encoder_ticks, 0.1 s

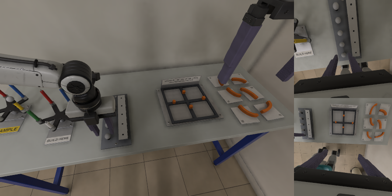R joints -24 130 51 111 131 -93 48, 360 -254 334, 0 0 -100, 0 -100 0, 128. L joints 107 35 -119 117 94 -67 83, 387 142 65, 0 0 -100, 10 -100 0, 42. Torso joints 389. Base. Camera 148 -5 516, 66 -4 -75, -6 -100 0
1771,3533,2633,3309,3537,988,2598,128,3261,2451,694,3375,3116,1284,2988,42,389,0,0,2048

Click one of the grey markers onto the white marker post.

1771,3532,2633,3309,3537,988,2598,128,3253,2447,693,3379,3108,1290,2998,42,389,0,0,2048
